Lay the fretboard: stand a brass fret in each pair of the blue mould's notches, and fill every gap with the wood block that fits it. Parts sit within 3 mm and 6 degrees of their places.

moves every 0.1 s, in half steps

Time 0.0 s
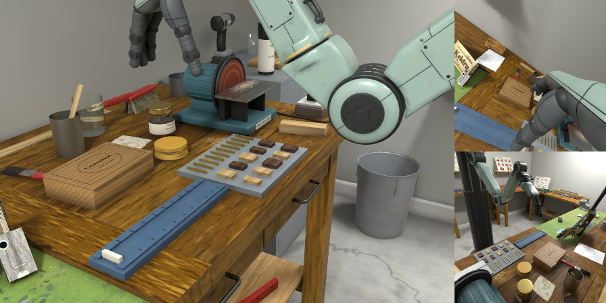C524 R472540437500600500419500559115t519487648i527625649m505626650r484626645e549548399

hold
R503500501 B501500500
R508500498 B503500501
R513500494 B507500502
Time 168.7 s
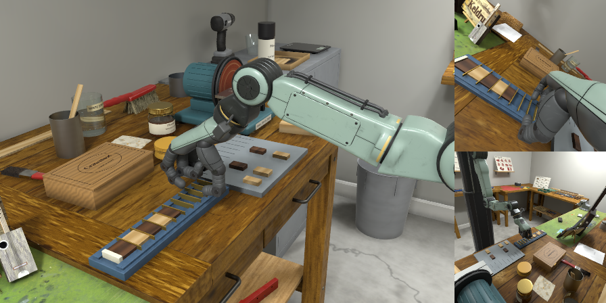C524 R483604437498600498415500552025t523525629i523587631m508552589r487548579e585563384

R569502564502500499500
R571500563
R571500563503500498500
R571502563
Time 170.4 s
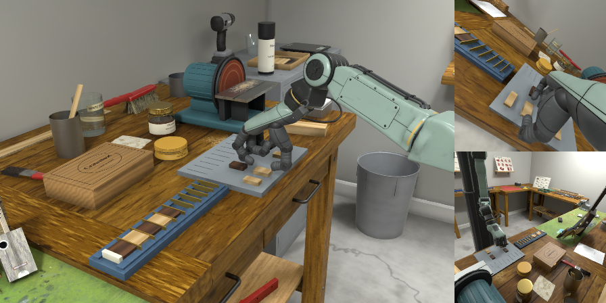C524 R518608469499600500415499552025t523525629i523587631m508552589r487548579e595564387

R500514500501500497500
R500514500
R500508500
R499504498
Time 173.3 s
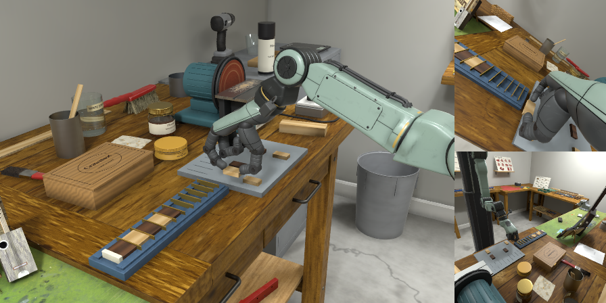C524 R499602452498600495415501552019t523530629i523581631m508554575r487552567e590564387

R436500444496500505500
R435500443496500505500
R435500443493500504500
R436500445
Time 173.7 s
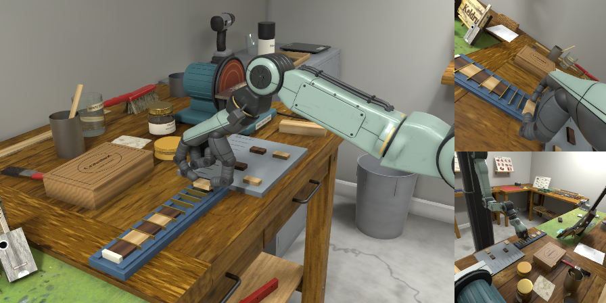C524 R484603440495599491415501553019t523530629i523581631m508554575r487552567e585563386

R442502450498500504500
R451502459
R471508473
R486512487498500501500
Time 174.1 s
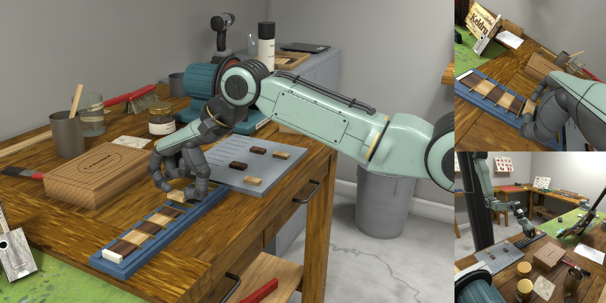C524 R474604431494599490415500553019t523530629i523581631m508554575r487552567e581562386

R495512496
R498508501
hold
hold
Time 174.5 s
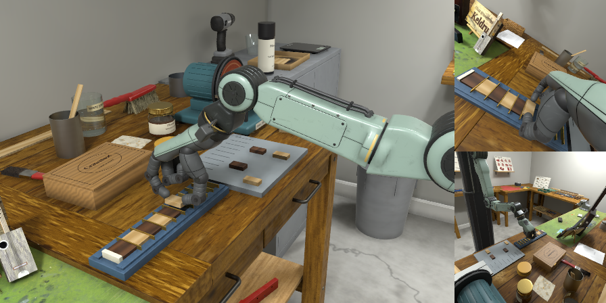C524 R473606430494599489415501553019t523530629i523581631m508554575r487552567e580562386

hold
hold
hold
R503500501497500502500
R505502501493500504500
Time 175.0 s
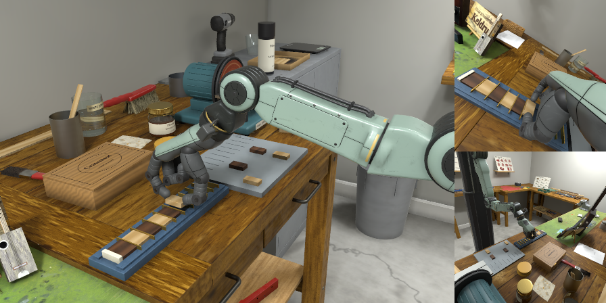C524 R473606430493599488415500553019t523530629i523581631m508554575r487552567e581562386

R504504500
R503506501
R502504503
R501502506501500497500
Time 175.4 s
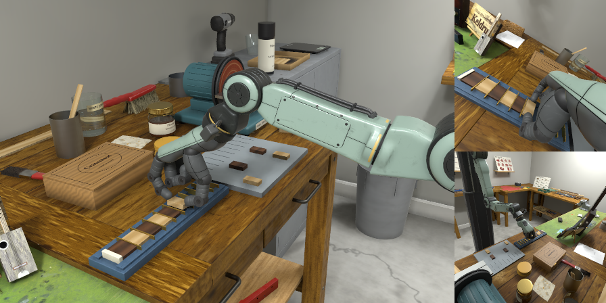C524 R474607430492599486415501553019t523530629i523581631m508554575r487552567e581562386

R499506503508500486500
R495510499514500476500
R495508499511500482500
R494504501
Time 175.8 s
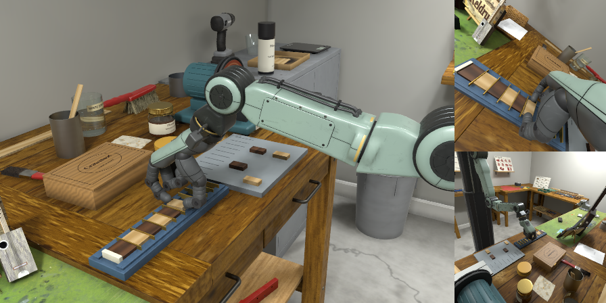C524 R474608431504600493415507553019t523530629i523581631m508554575r487552567e576561386

R499504498506500506500
R503506498507500512500
R503504498505500509500
hold
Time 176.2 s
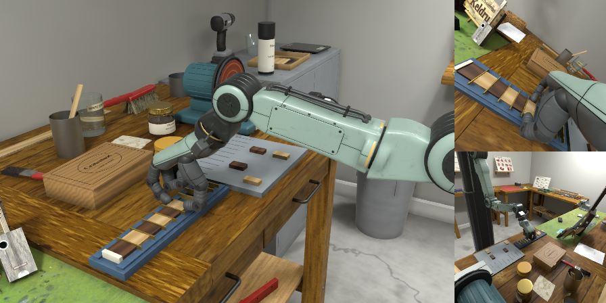C524 R473609431499600497415501553019t523530629i523581631m508554575r487552567e580562385

hold
hold
Rt500507498i502492497
Rt500502499i501497499
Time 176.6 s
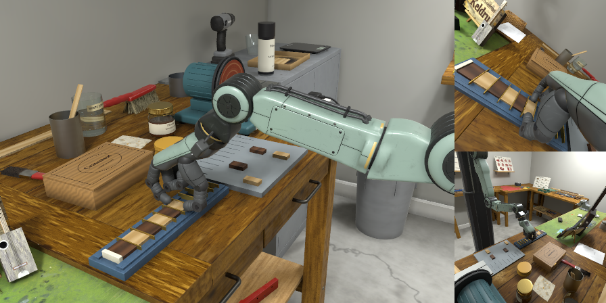C524 R473609431499600497415501553019t523530629i523581631m508554575r487552567e580562385

Rt500499500i500501500
hold
Rt500498500
Rt500498500i499502500
